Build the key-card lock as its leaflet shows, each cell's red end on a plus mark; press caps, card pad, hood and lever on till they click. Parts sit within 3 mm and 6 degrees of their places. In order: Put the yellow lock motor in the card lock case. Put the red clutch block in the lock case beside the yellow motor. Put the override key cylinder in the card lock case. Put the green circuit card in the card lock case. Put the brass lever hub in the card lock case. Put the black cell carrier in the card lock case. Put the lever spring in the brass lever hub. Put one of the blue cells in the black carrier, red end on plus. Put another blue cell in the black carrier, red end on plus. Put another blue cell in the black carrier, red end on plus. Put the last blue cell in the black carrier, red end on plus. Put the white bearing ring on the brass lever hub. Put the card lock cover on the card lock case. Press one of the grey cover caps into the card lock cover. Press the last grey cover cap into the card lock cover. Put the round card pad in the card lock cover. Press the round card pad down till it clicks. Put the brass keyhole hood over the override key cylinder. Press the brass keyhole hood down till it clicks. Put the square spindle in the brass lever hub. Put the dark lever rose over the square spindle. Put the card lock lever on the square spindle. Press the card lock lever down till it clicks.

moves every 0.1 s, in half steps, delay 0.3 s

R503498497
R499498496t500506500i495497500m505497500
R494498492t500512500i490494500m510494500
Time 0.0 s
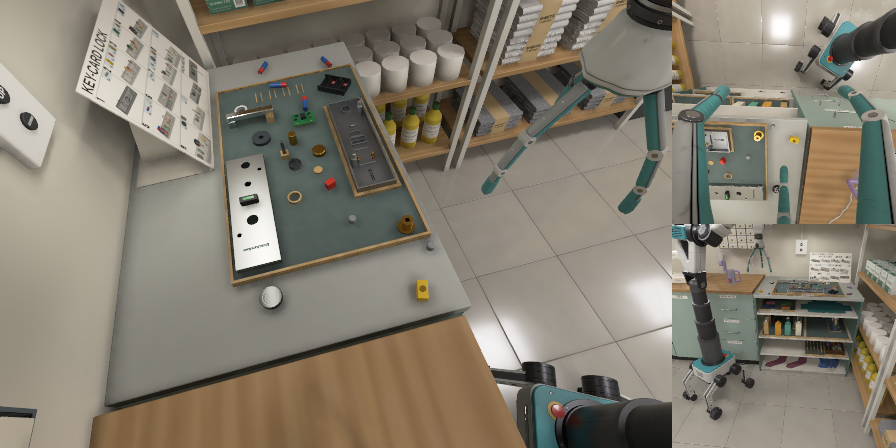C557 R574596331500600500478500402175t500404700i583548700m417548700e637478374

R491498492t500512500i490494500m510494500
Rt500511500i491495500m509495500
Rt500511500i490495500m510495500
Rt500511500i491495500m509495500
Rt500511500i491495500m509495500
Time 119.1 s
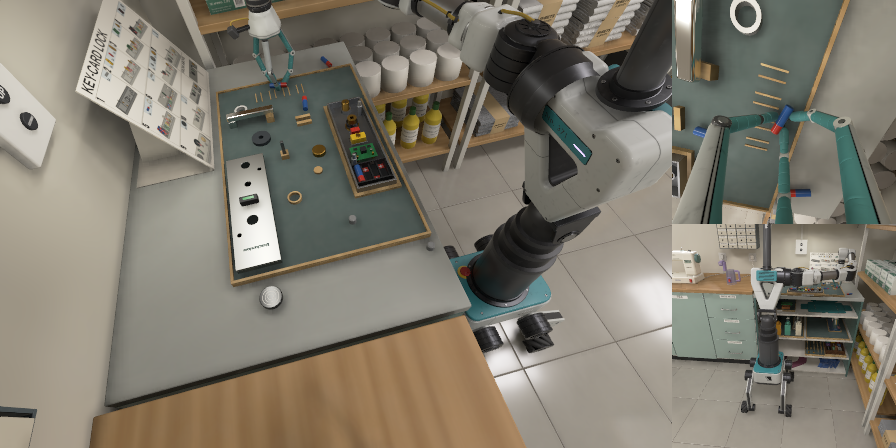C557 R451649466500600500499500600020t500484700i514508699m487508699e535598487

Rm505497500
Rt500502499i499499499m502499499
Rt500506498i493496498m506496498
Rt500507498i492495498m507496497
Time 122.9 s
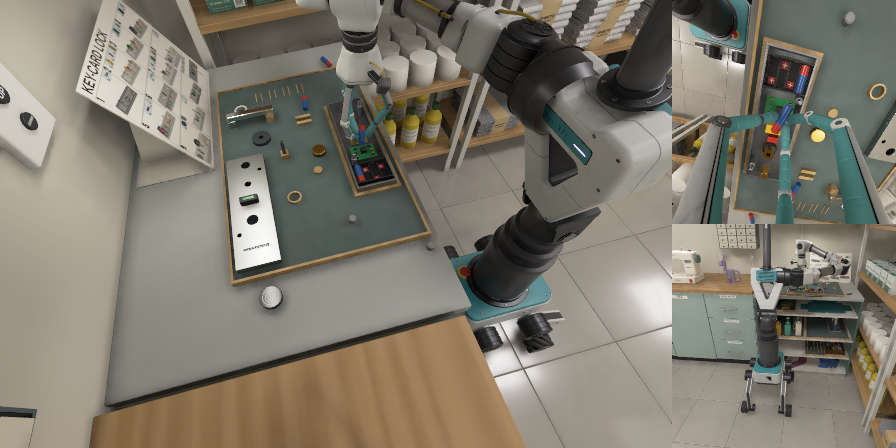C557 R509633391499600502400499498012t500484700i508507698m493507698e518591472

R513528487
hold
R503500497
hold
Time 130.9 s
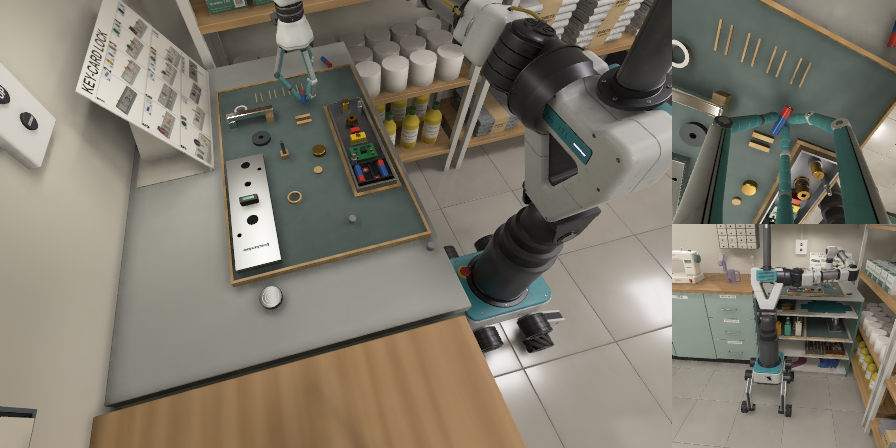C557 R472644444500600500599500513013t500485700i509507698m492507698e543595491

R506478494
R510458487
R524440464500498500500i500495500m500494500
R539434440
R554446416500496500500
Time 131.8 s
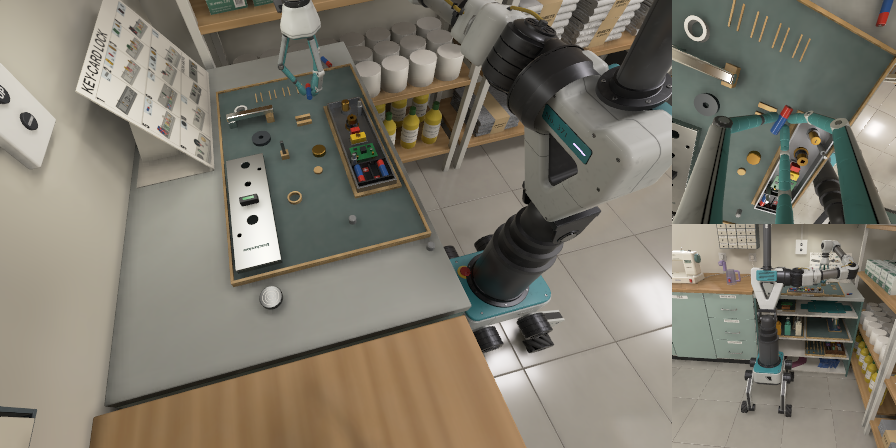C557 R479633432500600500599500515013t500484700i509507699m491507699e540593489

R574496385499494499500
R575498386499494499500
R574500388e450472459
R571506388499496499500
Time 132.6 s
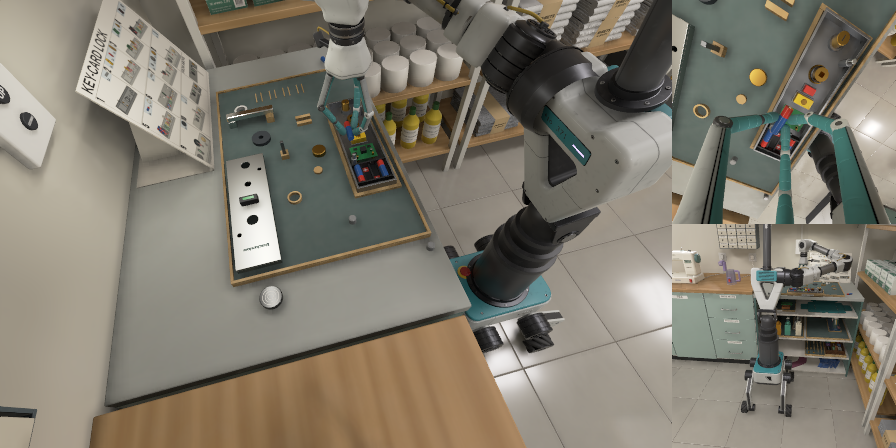C557 R504631393500600500598500522012t500485700i508508698m492507699e524583477

R522550469497498500500i499495499m502496498
R511532489
hold
Ri498496499
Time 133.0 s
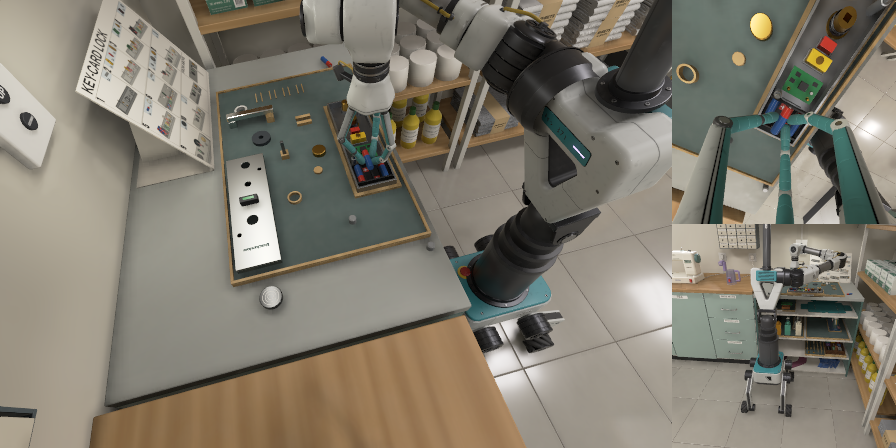C557 R513639379500600500597500524012t500485700i508507698m492507699e514581466

hold
hold
R503500494511500503500
R503504491523500505500
R504504487521500504500
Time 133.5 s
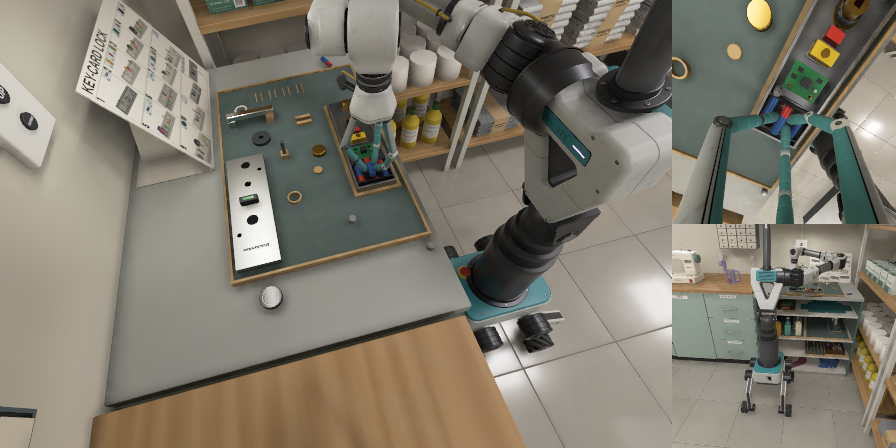C557 R514642378500600499597500524012t500484700i508507698m492507698e514582466

hold
R504500496501500501500
R503504500496500501500
R503508503490500499500
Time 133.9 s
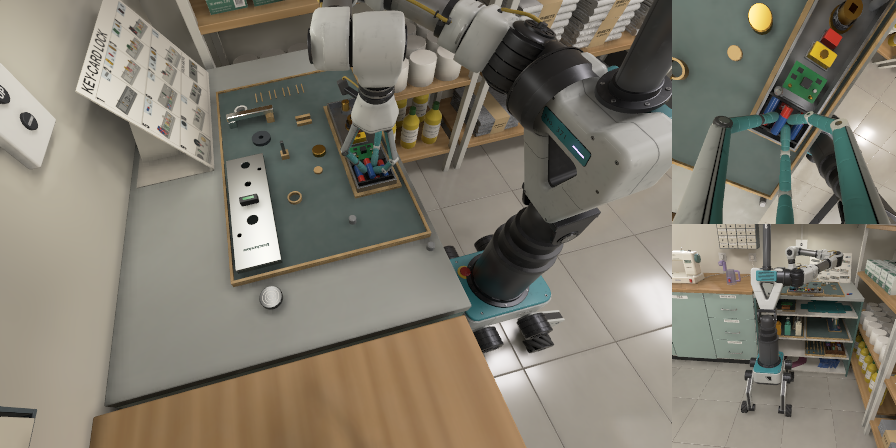C557 R514643377498600509597499524012t500484700i508507698m492507698e509580459

R501508504484500496500e530524549
R501504504e526518542
R501500501493500499500e519506527
Re507504510
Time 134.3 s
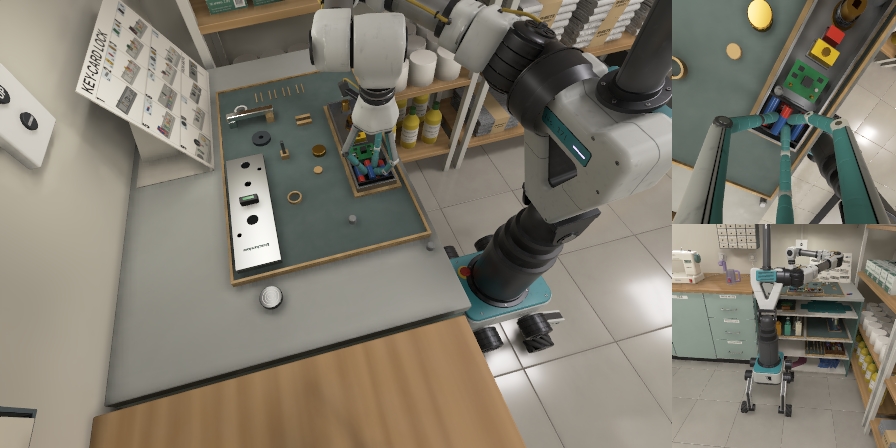C557 R514645377499600506597500524012t500484700i508507698m492507698e510580460

hold
hold
Rt500505498i498497499m502497499
R503496497t500502500i499499500m501499500
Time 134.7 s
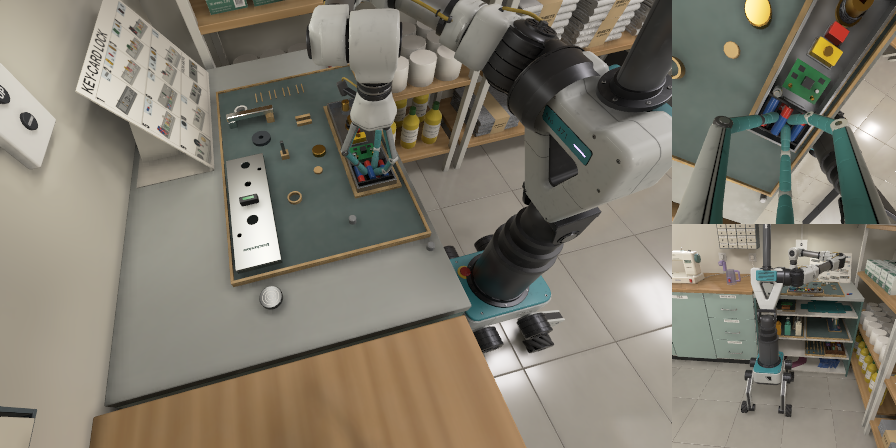C557 R514645378500600501597500525012t500485700i508507698m492508698e513582464

R503494497t500499500i501500500m499500500
R503490497t500498500i502500500m498500500
R501480499t500498500i502501500m498501500
R500466503t500498500i503501500m497501500
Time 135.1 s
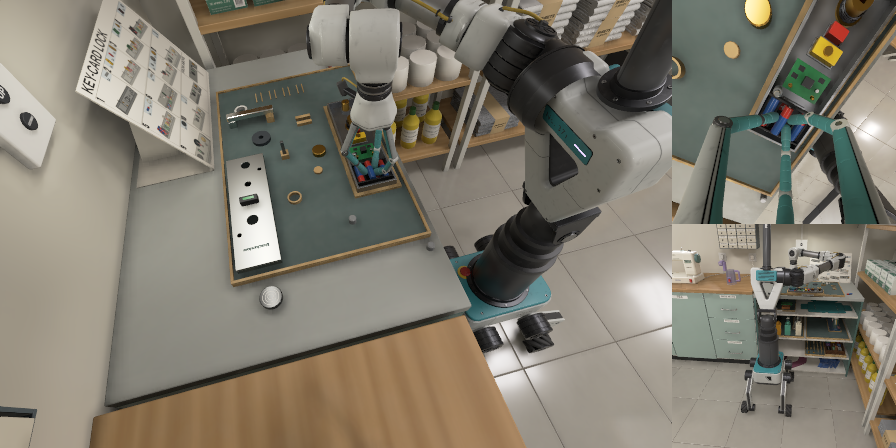C557 R514645378500600501597500524013t500484700i508508698m492508698e513582464

R496446521t500497500i504502500m496502500
R492434545500498500500i505501501m495501501
R485440575500494500500i505501501m495501501
R481454596499492499500i504500501m496500501
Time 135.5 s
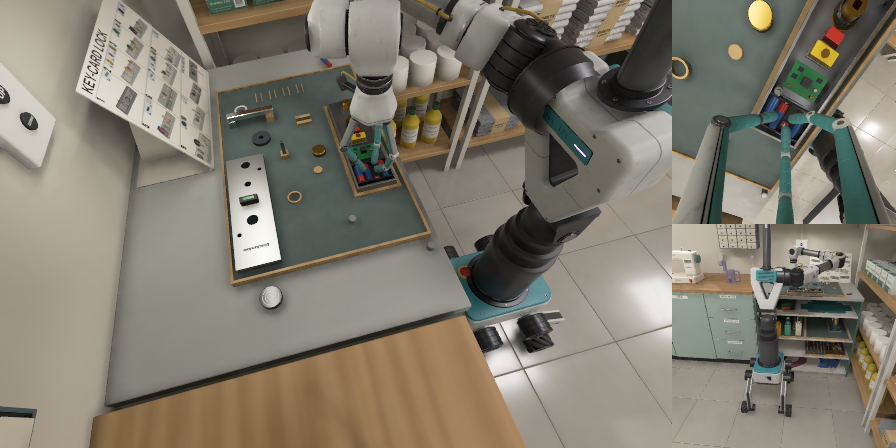C557 R514641378500600501597500525018t500481700i511509698m489509698e513581464

R475472611500490500500
R474484618500490500500
R474492620500490500500m499500500
R473496622500490500500
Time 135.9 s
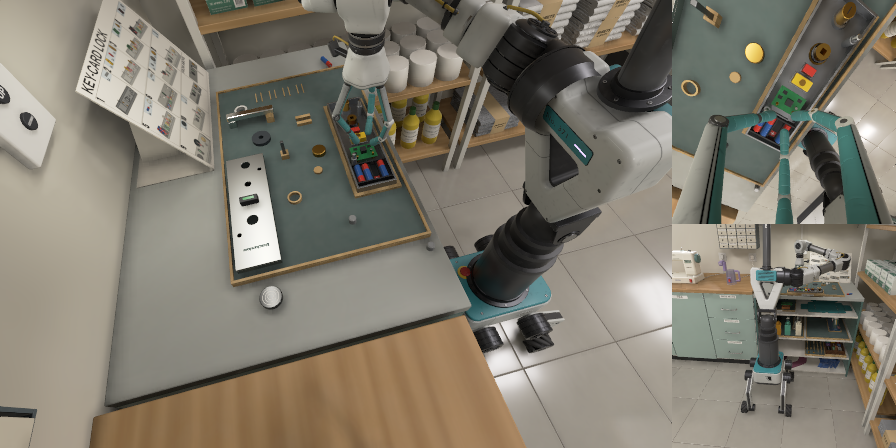C557 R510631392500600500596500528026t500479700i516510699m484510699e521582474

R473498622503490500500
R473498622503490500500
R476502619503492500500
R476508616501492501500
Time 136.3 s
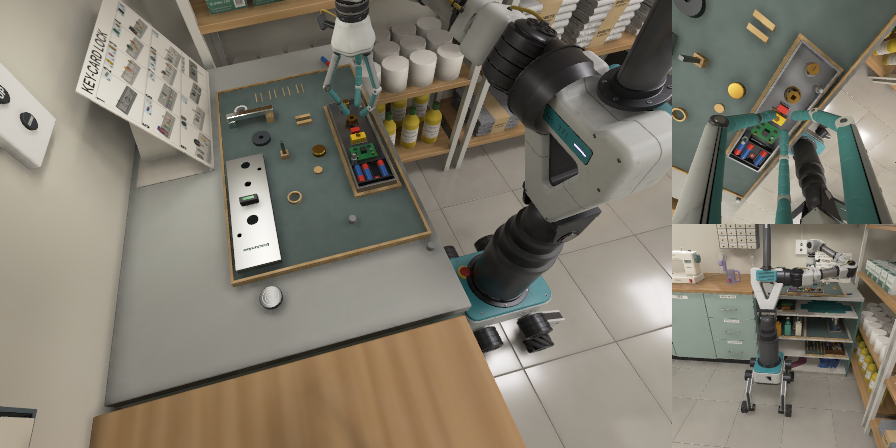C557 R505630414500600499594500534027t500479700i517510699m483510699e537590487

R475518611501492501500
R478528599501492501500
R485534572501494501500
R492536542501496501500
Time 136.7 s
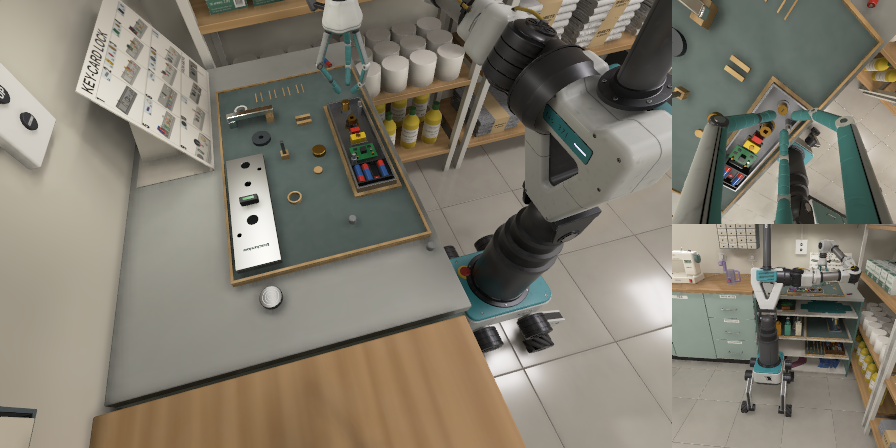C557 R500631436501600500592500539027t500479700i517510699m483510699e551596495

R497524517
hold
R501500499
hold
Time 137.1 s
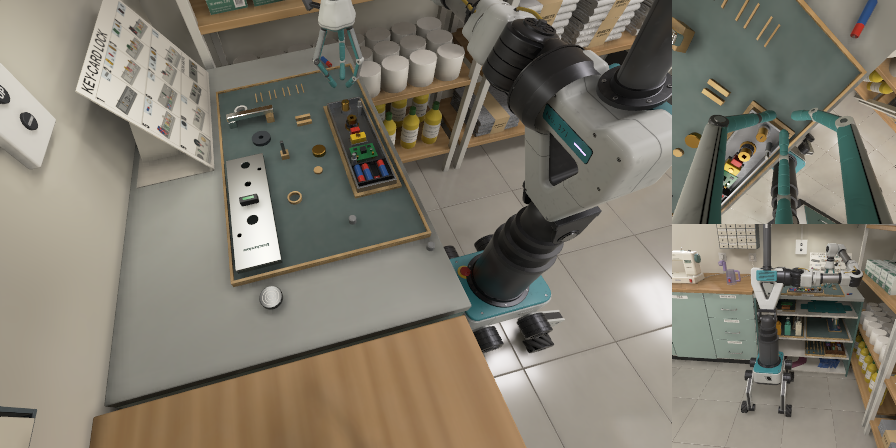C557 R497638448501600500591500542027t500479700i517510699m483510699e561600498

hold
B496500500
B484499500
B470498500
B464497500
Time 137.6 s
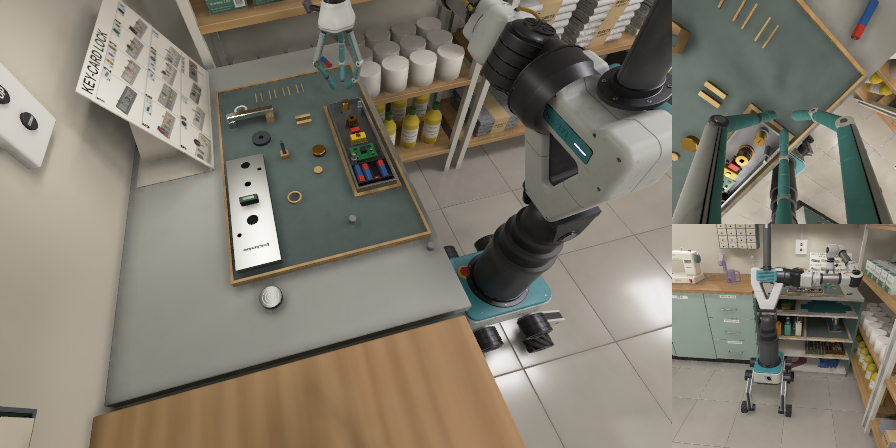C557 R497639449500600500591500542027t500479700i517510699m483510699e562600498

B471497500
B486499500
hold
hold
